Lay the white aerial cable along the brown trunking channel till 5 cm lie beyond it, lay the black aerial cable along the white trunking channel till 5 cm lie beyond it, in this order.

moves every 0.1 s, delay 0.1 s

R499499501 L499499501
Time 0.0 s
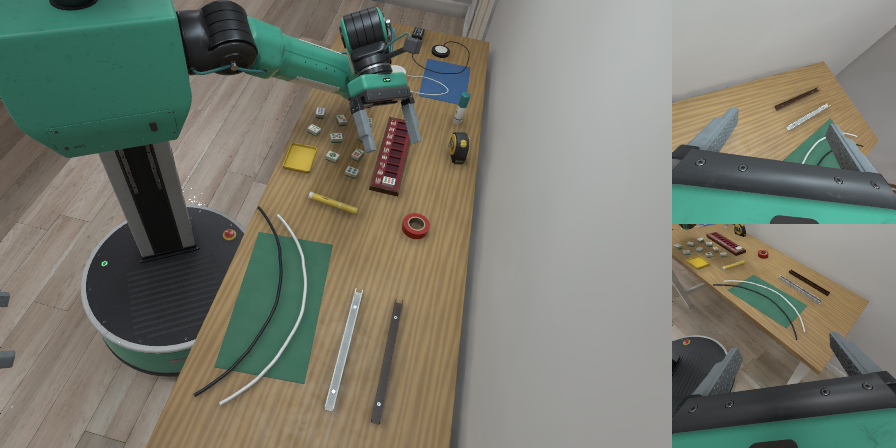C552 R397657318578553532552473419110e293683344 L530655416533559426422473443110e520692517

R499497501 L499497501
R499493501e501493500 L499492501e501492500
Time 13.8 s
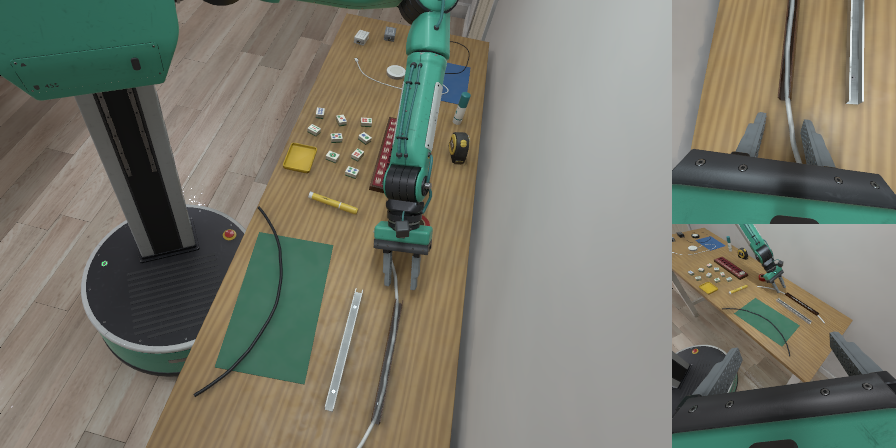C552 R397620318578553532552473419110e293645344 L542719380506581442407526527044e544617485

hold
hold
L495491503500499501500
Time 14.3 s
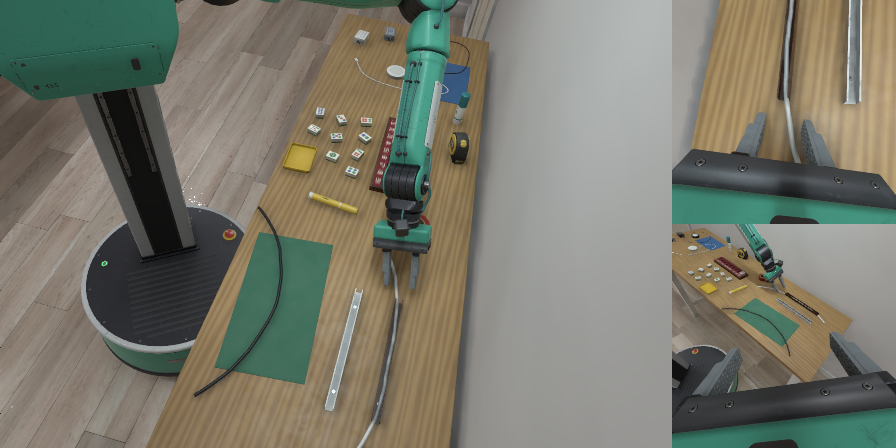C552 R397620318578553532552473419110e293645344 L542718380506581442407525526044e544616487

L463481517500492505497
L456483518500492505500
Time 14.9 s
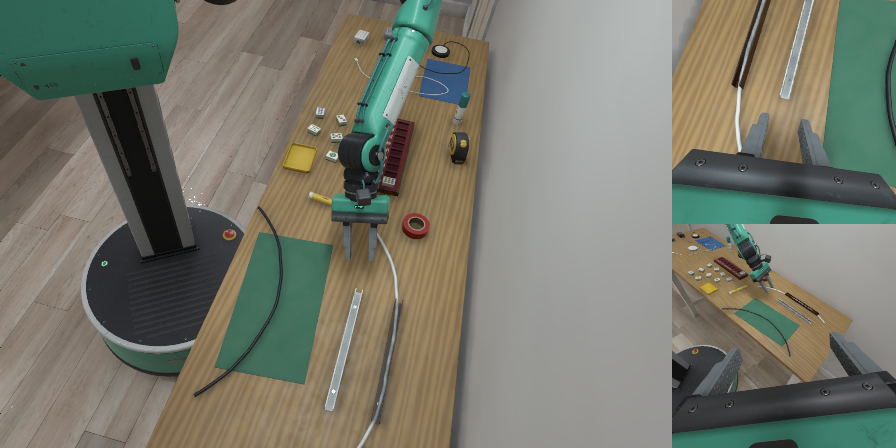C552 R397620318578553532552473419110e293645344 L520709389507582443402517513037e543614494

L450499517500494505500
L450500516500493505500
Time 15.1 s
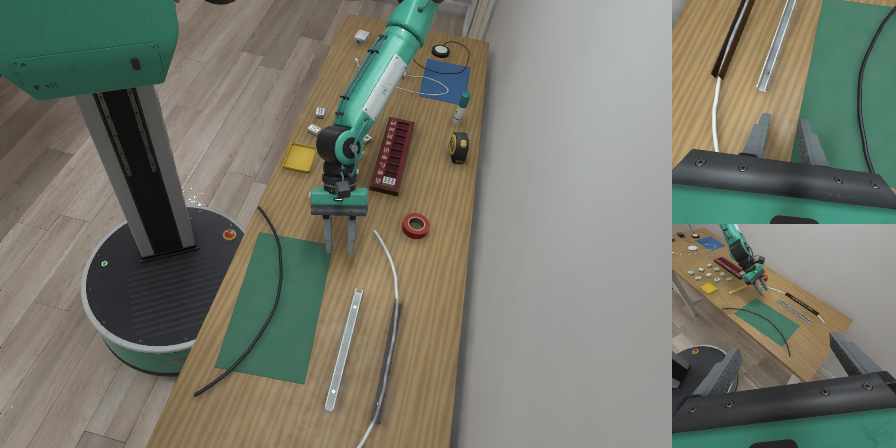C552 R397620318578553532552473419110e294645344 L510708392508582443401515507034e543616494

L450502515500493505500
L452506515500492505500
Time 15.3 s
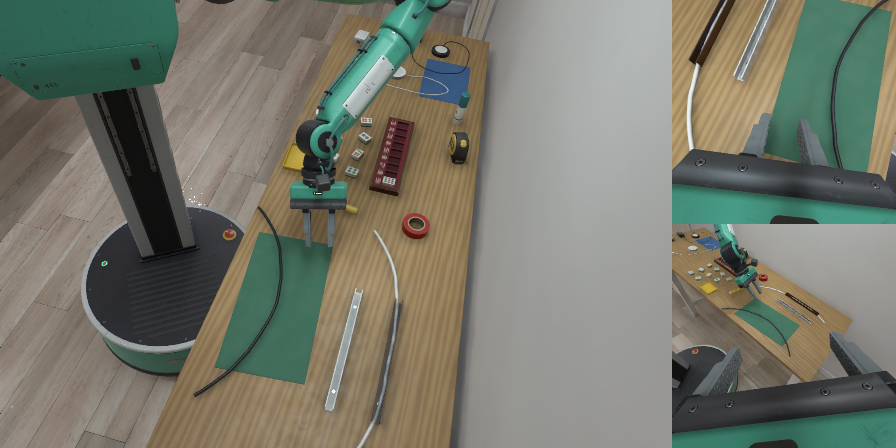C552 R397620318578553532552473419110e294645344 L496708396508582443401510501034e543619491

L456509515500491506500
L469509510500492505500
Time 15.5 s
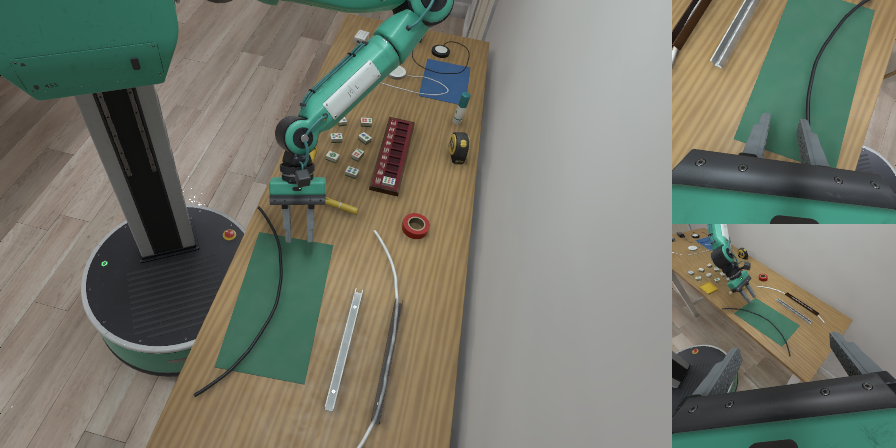C552 R397620318578553532552473419110e294645344 L486709398508582444400506495034e543624487

L484508506501494504500e497513487
L494505503
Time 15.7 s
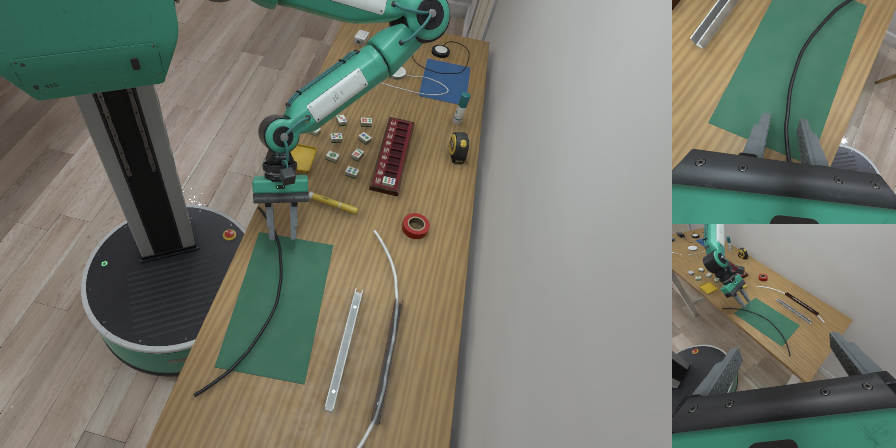C552 R397620318578553532552473419110e294645344 L479711400508582444401502489034e542630484

L498502501500499501500
hold
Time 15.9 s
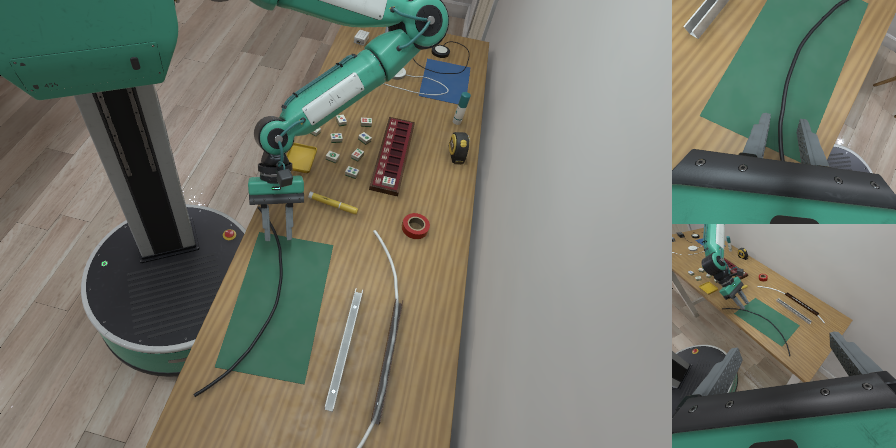C552 R397620318578553532552473419110e293645344 L477712401508583445401500486034e542631482

L500499501
hold
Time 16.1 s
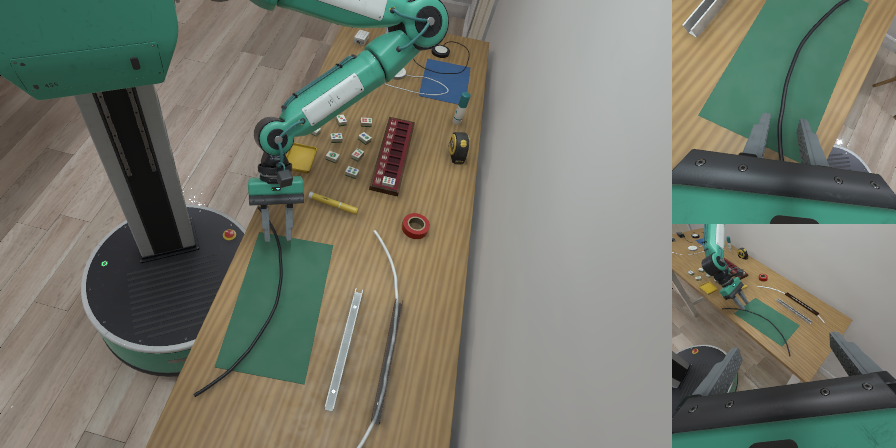C552 R397620318578553532552473419110e293645344 L477713401508583444401500486034e542631482

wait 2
L501499501
hold
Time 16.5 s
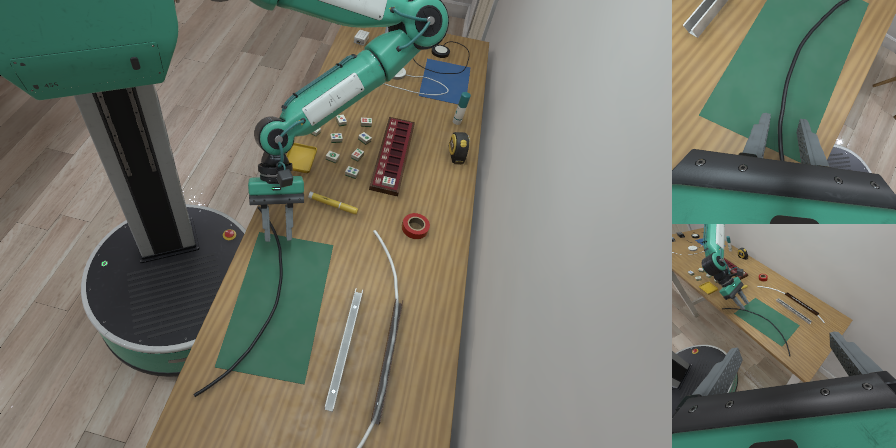C552 R397620318578553532552473419110e293645344 L477713401508583444401500486034e542631482

hold
hold
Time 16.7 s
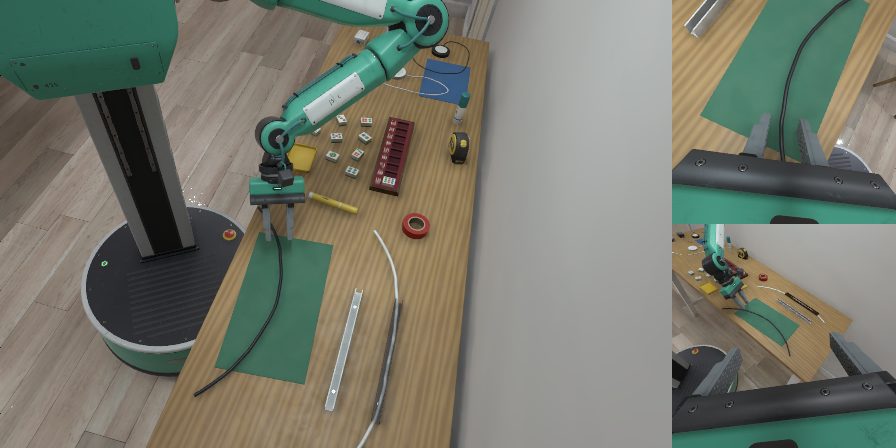C552 R397620318578553532552473419110e293645344 L478712401508583444401500486034e542630483

L499503497500500500497
L500508493500500500491
L501514490500501500500
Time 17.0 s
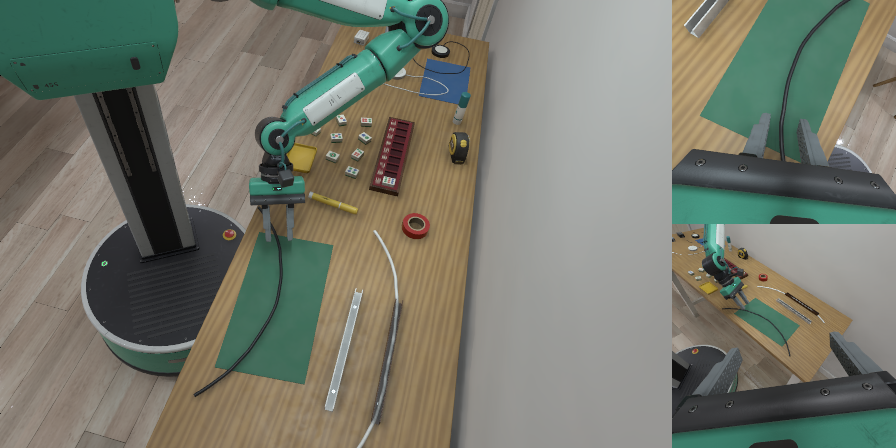C552 R397620318578553532552473419110e293645344 L478713400508583444401500486031e542631482

L501517488
L500515490
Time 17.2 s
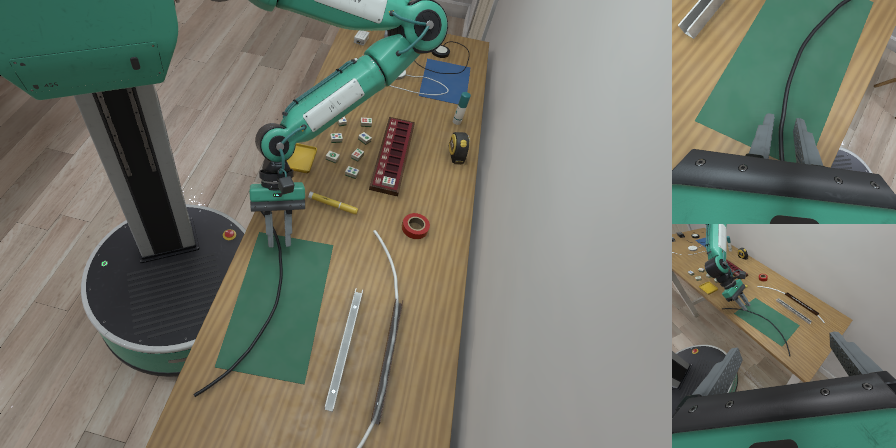C552 R397620318578553532552473419110e293645344 L478715399508583444401500486025e541633480

L500510493
L500505497
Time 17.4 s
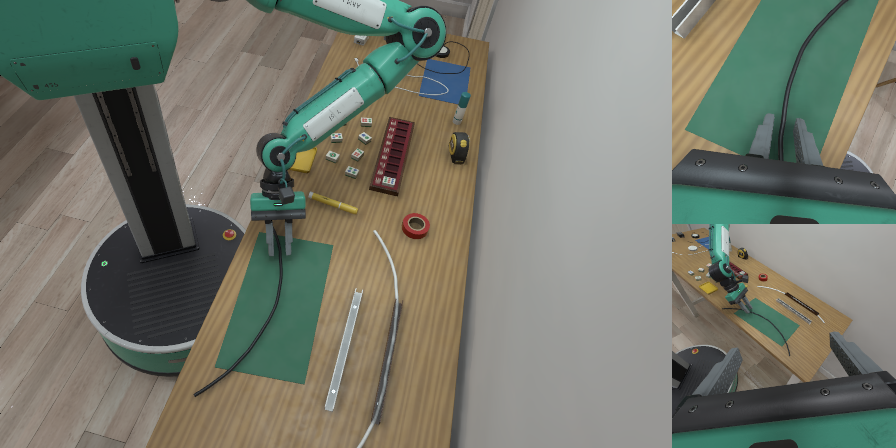C552 R397620318578553532552473419110e293645344 L478720395507583445401500487025e541635478

L500501500
hold
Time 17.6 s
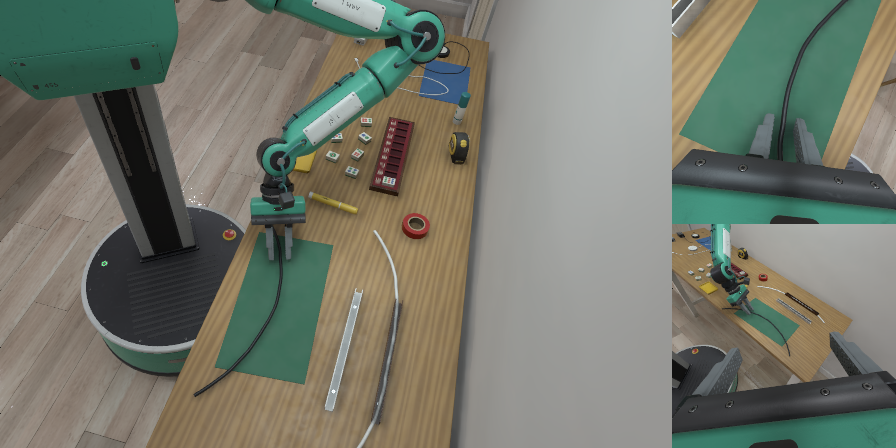C552 R397620318578553532552473419110e293645344 L479721394507583444401500487025e541636477

L500500501500500500491
hold
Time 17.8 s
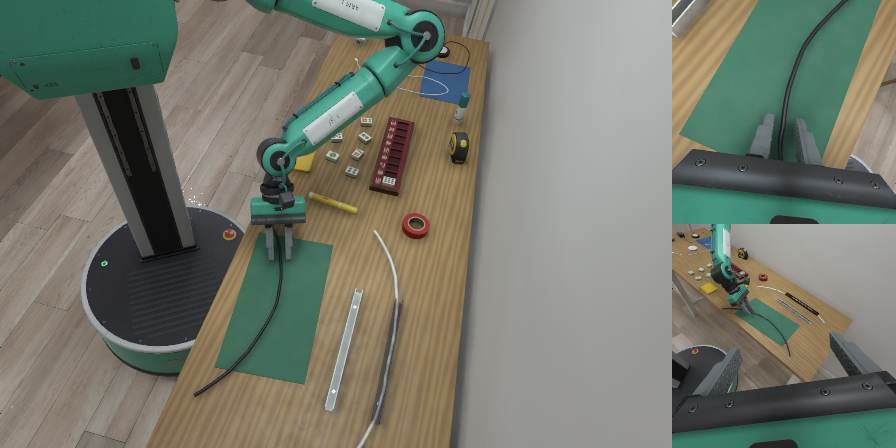C552 R397620318578553532552473419110e293645344 L479721394507583444401500487025e541636477

hold
L499500501
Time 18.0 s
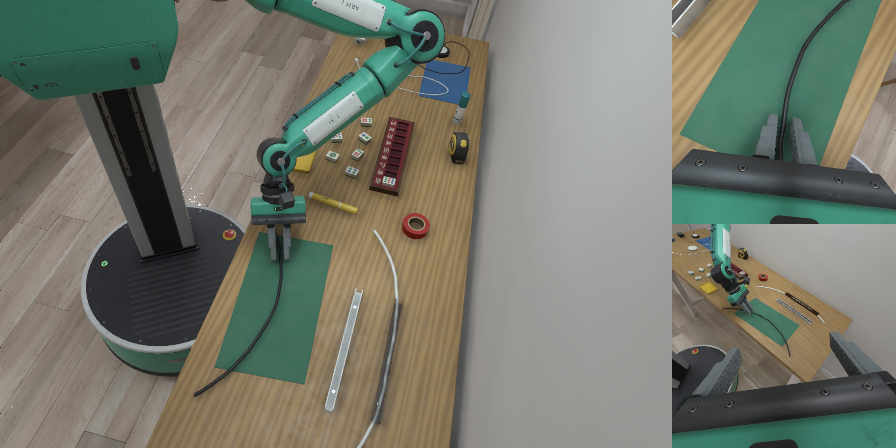C552 R397620318578553532552473419110e293645344 L479721394507583444401500487017e541636477

L499500501500500499484
hold
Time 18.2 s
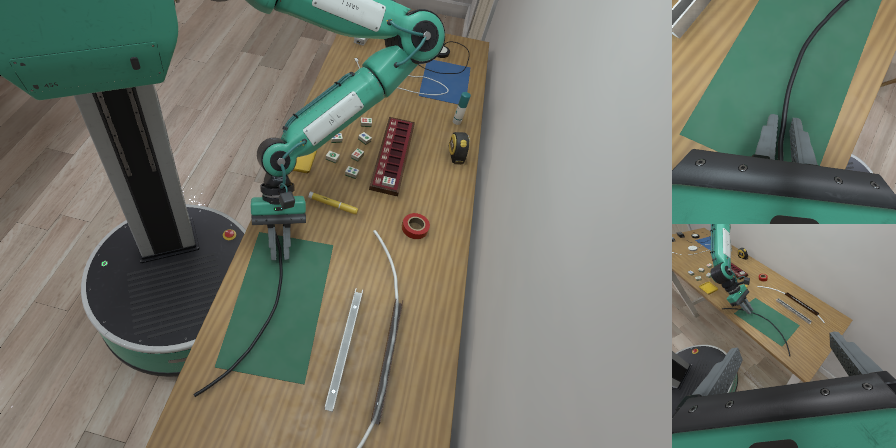C552 R397620318578553532552473419110e293645344 L479721394507583444401500487016e541636477

L499500501500500500500
hold
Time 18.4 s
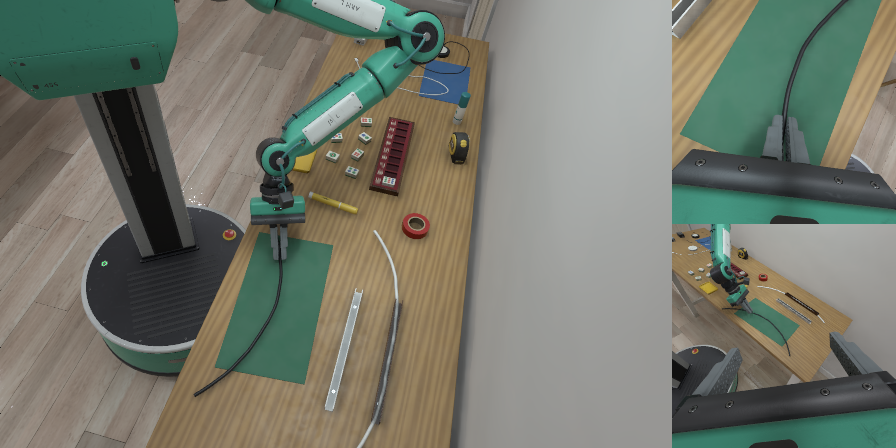C552 R397620318578553532552473419110e293645344 L479721394508583444401500487005e540636477

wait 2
L501491498
L503482492
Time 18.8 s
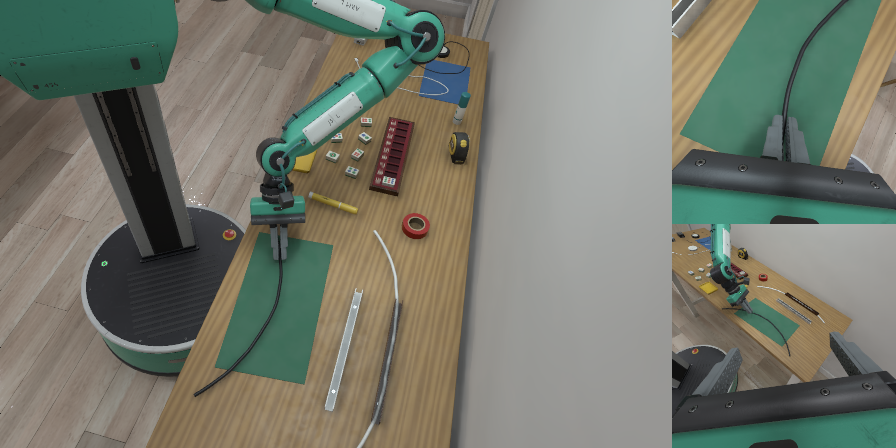C552 R397620318578553532552473419110e293645344 L479721394508583444401500487005e540636477

L509476478501501498500
L515475465503502495500
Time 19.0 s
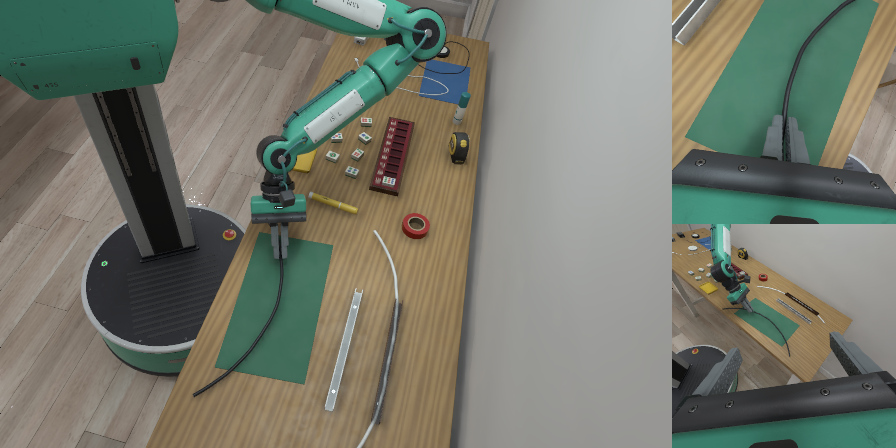C552 R397620318578553532552473419110e293645344 L479717393507583444401500487005e541634477

L519478457504503493500
L520483454504503492500
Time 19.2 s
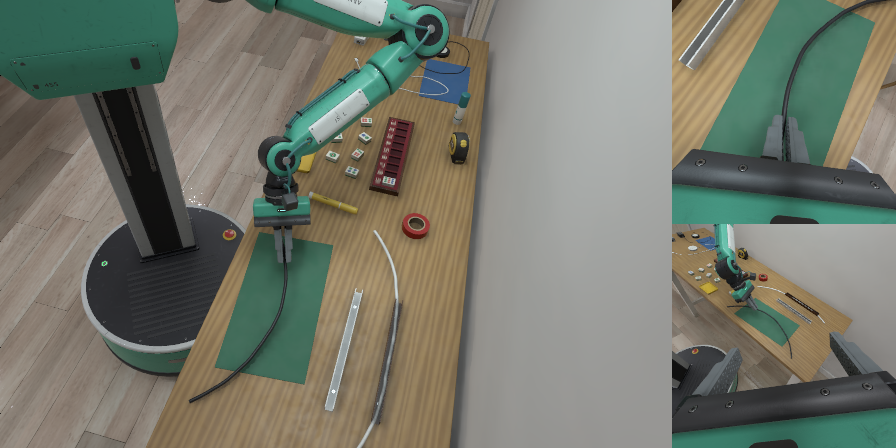C552 R397620318578553532552473419110e293645344 L482714388509583445401502488005e542632473

L521487452505503491500e498494462
L521490451505504491500
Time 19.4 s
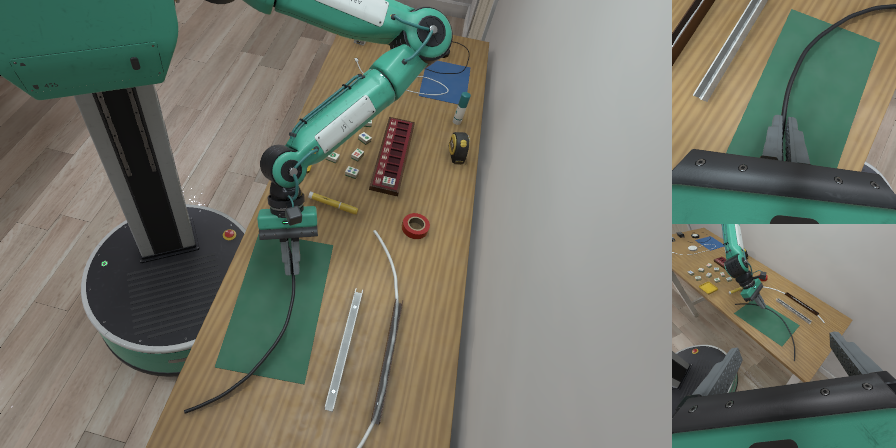C552 R397620318578553532552473419110e293645344 L486710379512585448401508490005e542631467

L521494451505505490500
L521496452505504490500
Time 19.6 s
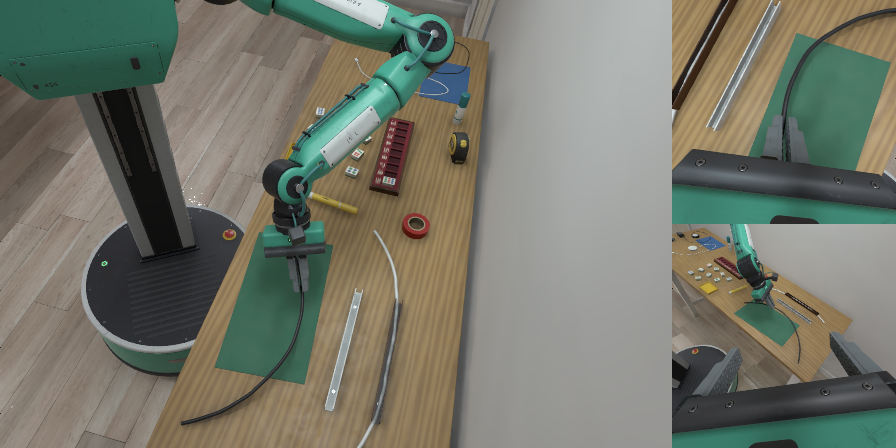C552 R397620318578553532552473419110e293645344 L493707365517586452401516495005e541630458

L521498452505504490500
L522500452506504489500
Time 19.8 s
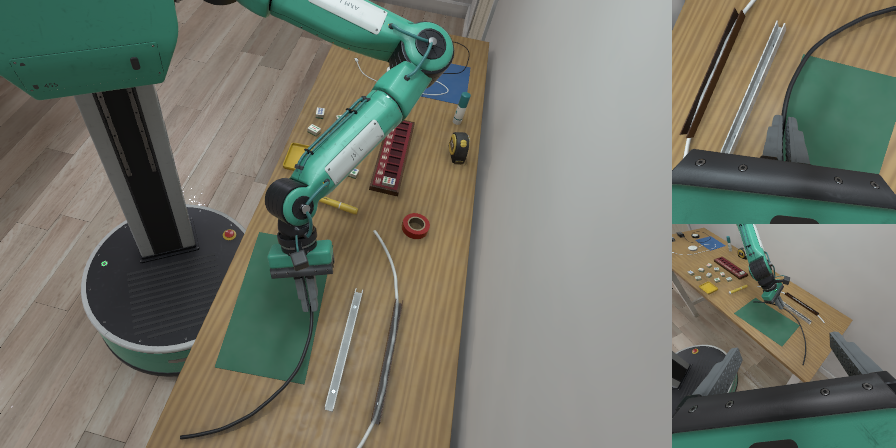C552 R397620318578553532552473419110e293645344 L498706355522587455403524499005e540629450

L521503453506504489500
L519506456505504490500
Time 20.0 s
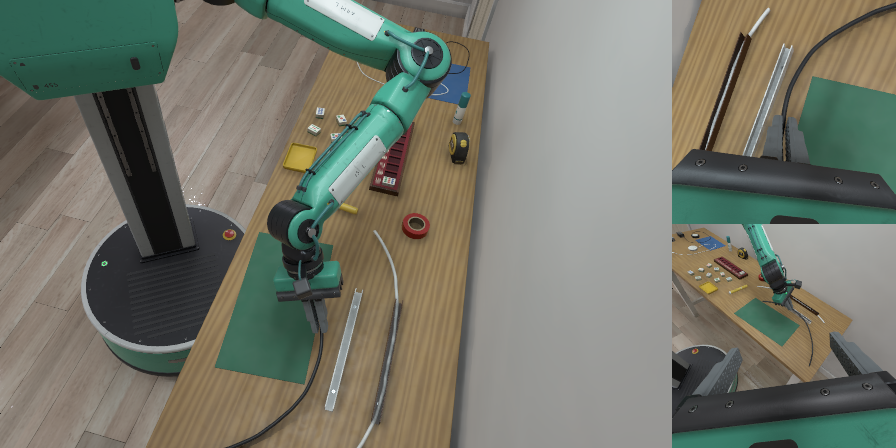C552 R397620318578553532552473419110e293645344 L503707345527587459405531503005e537629441

L514509469503504493500
L509509482502502496500
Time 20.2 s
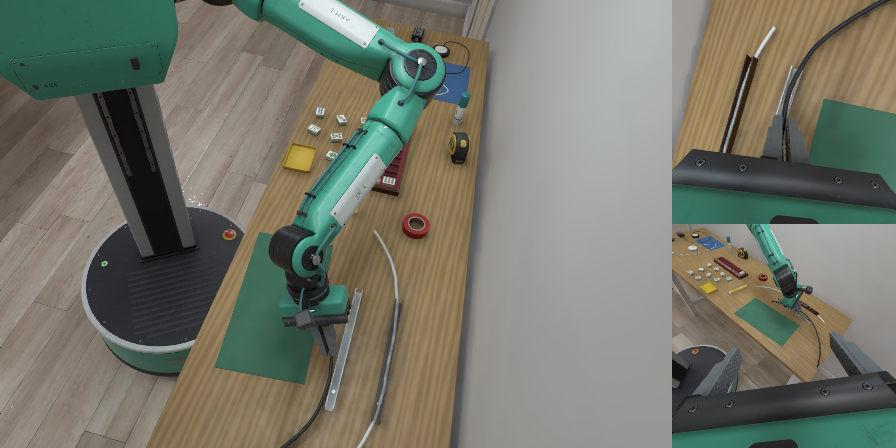C552 R397620318578553532552473419110e293645344 L507708335532587462408537508005e534630432

L504506494
L501502499500500499500
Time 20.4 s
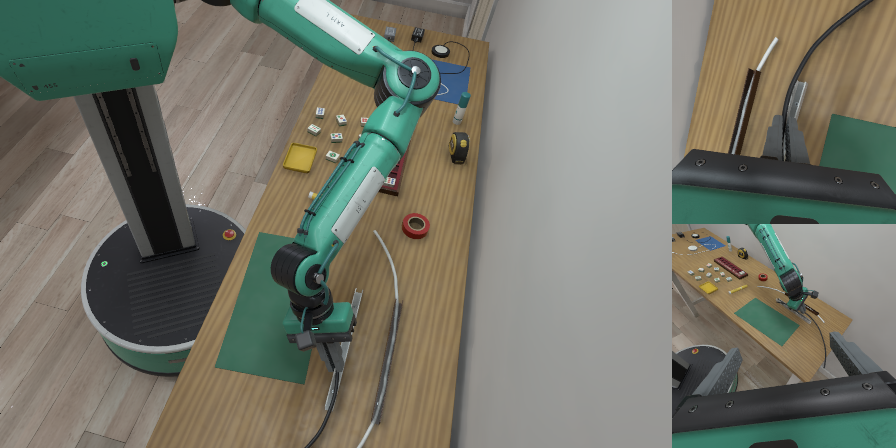C552 R397620318578553532552473419110e293645344 L510710330534587463409540510005e532630428

hold
hold
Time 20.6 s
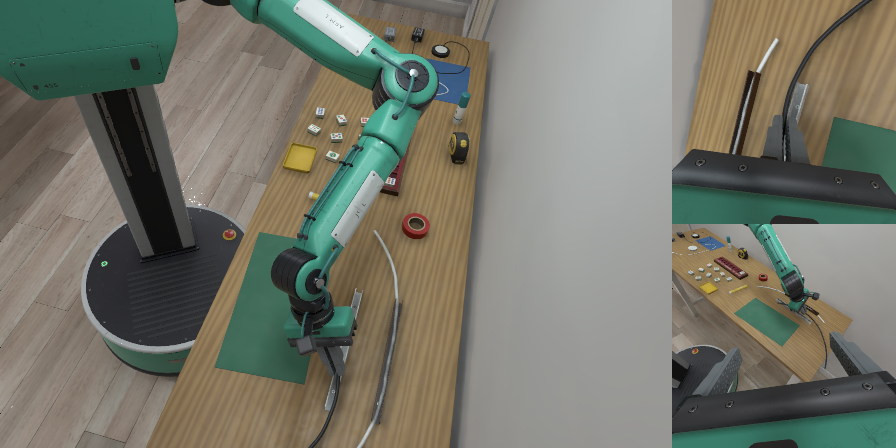C552 R397620318578553532552473419110e293645344 L510711330534587464409540510005e531631428

L498501502500501500500
L497504503500502500500
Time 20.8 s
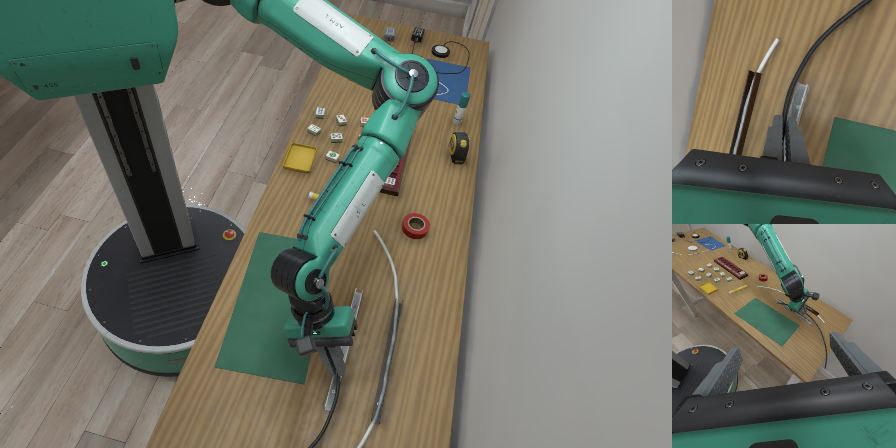C552 R397620318578553532552473419110e293645344 L510711330535586464409541510005e531631428

L497507503499503500500
L497510503499503500500
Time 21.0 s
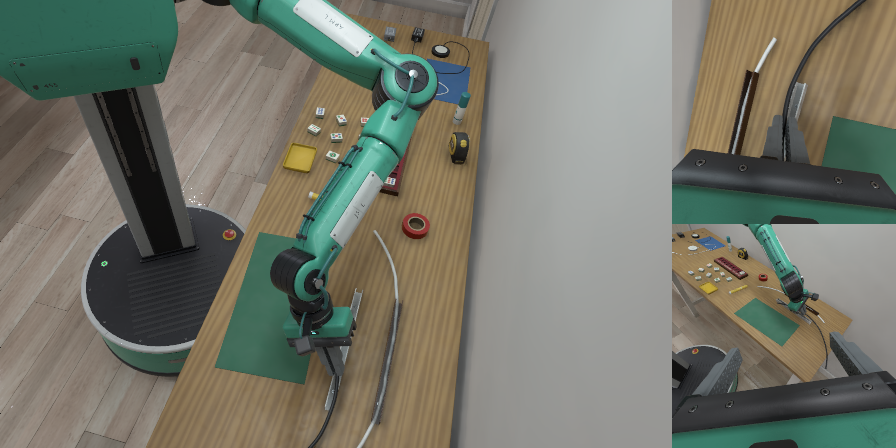C552 R397620318578553532552473419110e293645344 L510711330534586463409541511005e531631428

L499511503500502500500
L500510505
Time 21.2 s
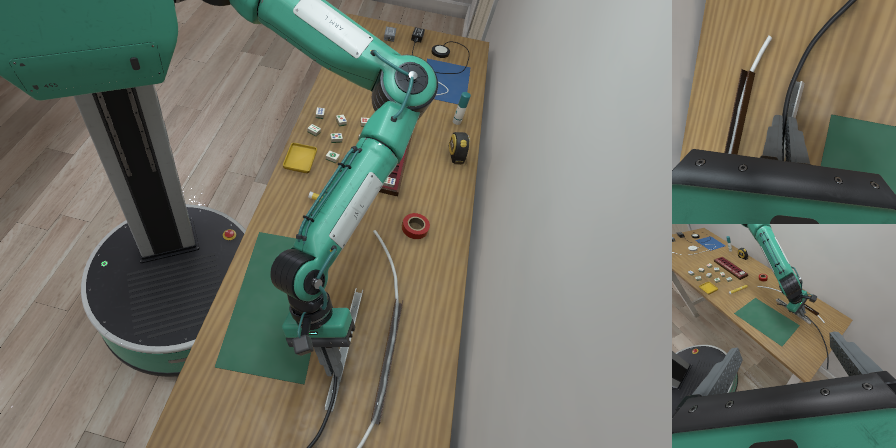C552 R397620318578553532552473419110e293645344 L509714330533586462410541513005e531632428

L504505516499502502500
L509501528497504503500
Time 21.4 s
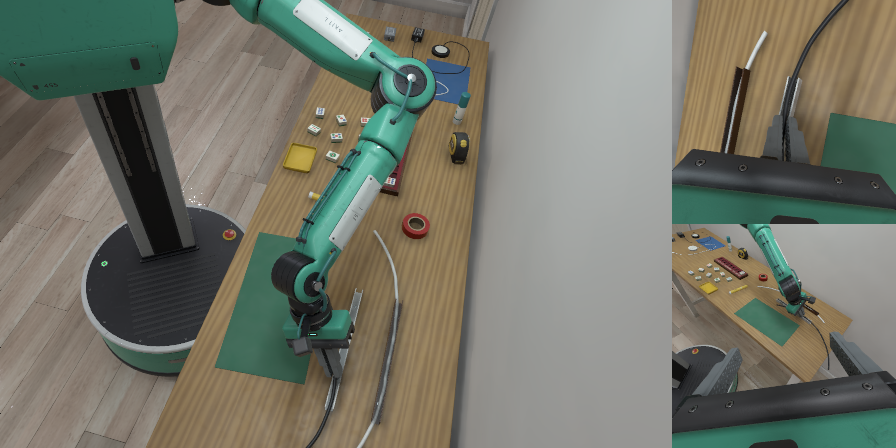C552 R397620318578553532552473419110e293645344 L509716331533586462410541514005e531633429

L513498536494506505500
L514498540493508507500
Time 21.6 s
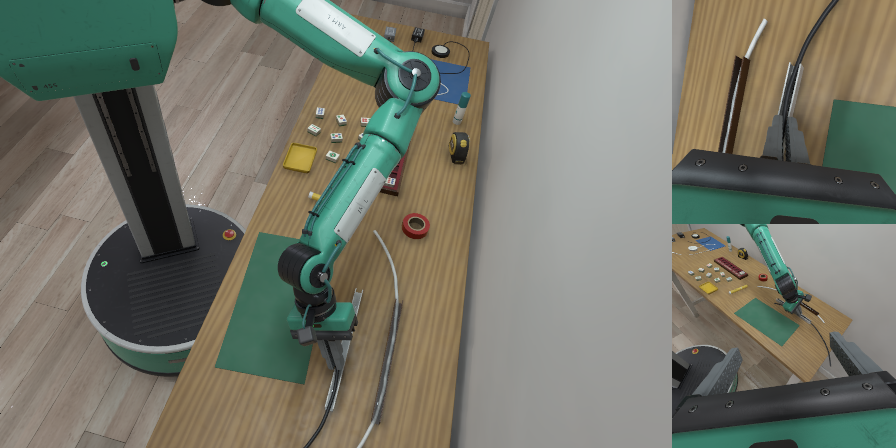C552 R397620318578553532552473419110e293645344 L510717335531586460409540515005e534632435

L513498541494508507500
L511499541495507506500
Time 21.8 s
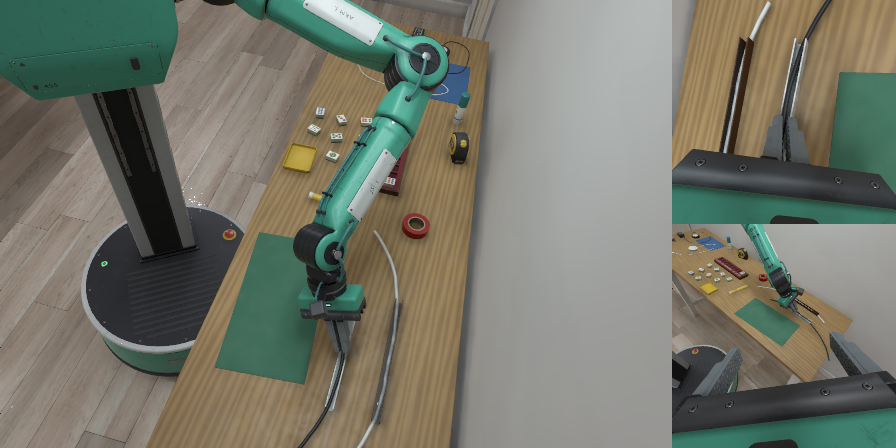C552 R397620318578553532552473419110e293645344 L513717345524585453409536519005e539631447

L510499541496506505500
L511498542496505504500
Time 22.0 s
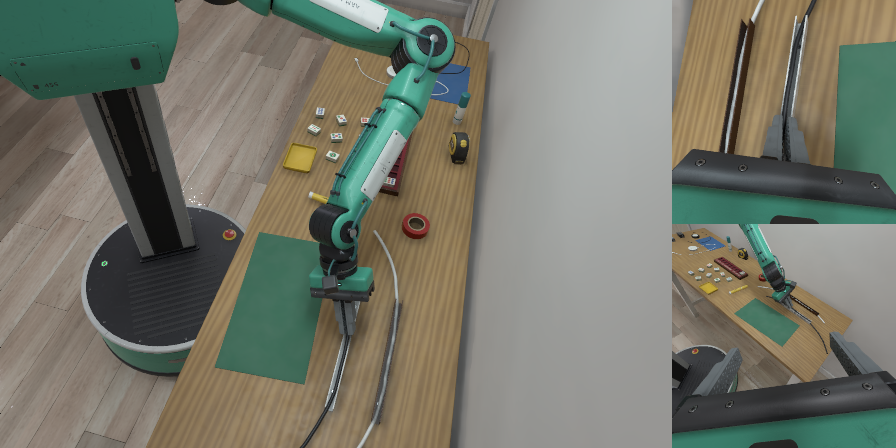C552 R397620318578553532552473419110e293645344 L515717354517584448408533523005e542628457

L511499543497503503500
L510499543498502502500
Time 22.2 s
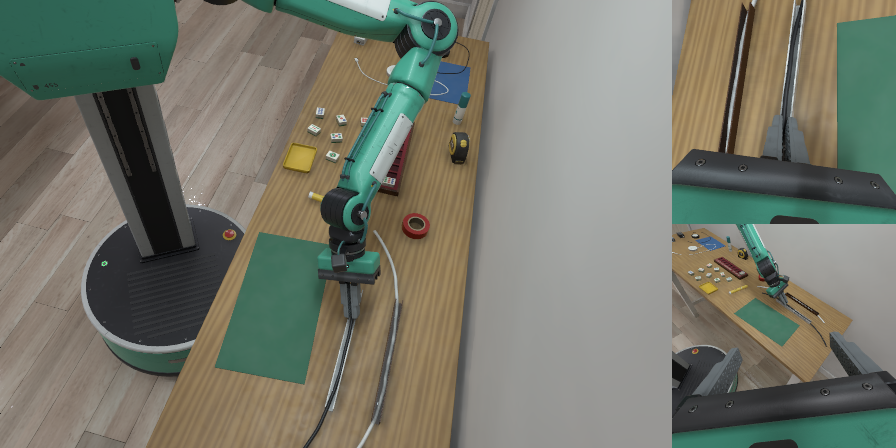C552 R397620318578553532552473419110e293645344 L518716363513583445408531525005e543626468

L509500538499501502500
L507501532499501502500
